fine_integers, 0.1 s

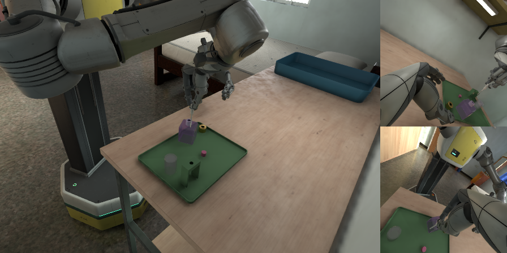R 556 -241 181, -1 -1 -100, -79 61 0, 0, tips 17 38 134, 18 60 135, 7 48 69, -11 45 61. L 555 -9 117, -11 -92 -37, -99 12 0, 84, tips 10 -1 134, 25 -100 135, 6 -101 135, -11 -102 131. Camera 702 -732 478, -23 77 -59, 94 34 8
55616,-24101,18089,13790,-28117,13,0,1656,3847,13416,1779,6014,13536,717,4802,6896,-1079,4530,6100,55521,-855,11699,13793,-15567,9341,8369,1045,-88,13396,2476,-10046,13524,642,-10106,13528,-1132,-10162,13123

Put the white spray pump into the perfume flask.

54162,-20565,17654,15809,-27101,-67,8,1757,5200,13009,1966,4787,13082,714,4894,6738,-1078,4644,6052,55538,-849,11671,13802,-15565,9335,8353,1040,-158,13389,2474,-10053,13521,642,-10118,13527,-1134,-10159,13126
